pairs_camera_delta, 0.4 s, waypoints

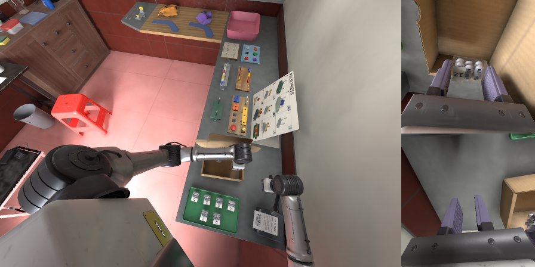R 330 268 661, 1 43 90, -99 -13 7, 24. L 195 162 737, 7 44 90, 15 -89 42, 53. Base. Camera 1629, 0 -43 -90

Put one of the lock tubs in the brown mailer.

R: position x=+0 y=+0 z=+0 | L: position x=-1 y=+11 z=+22 rotation rx=+0.0 ry=-0.2 rz=-0.5 grip=-4 | base forward=+0 left=+0 turn_left=+0.0
